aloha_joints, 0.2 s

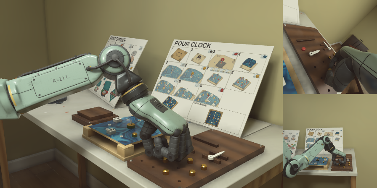R joints 3 12 95 -23 -78 38, 645 -91 839, 0 0 -100, 74 -67 0, 1, tips 22 41 128, 25 68 130, 8 53 88, -13 48 78. Torso joints 677. Camera 397 -686 1164, 29 93 -24, 95 -30 0
[0.047, 0.218, 1.658, -0.405, -1.366, 0.671, 0.01, 0.022, 0.041, 0.128, 0.025, 0.068, 0.130, 0.008, 0.053, 0.088, -0.013, 0.048, 0.078, 0.677]

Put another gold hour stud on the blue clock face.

[0.047, 0.221, 1.674, -0.404, -1.384, 0.664, 0.00, 0.022, 0.046, 0.127, 0.025, 0.064, 0.129, 0.008, 0.053, 0.084, -0.013, 0.048, 0.074, 0.677]
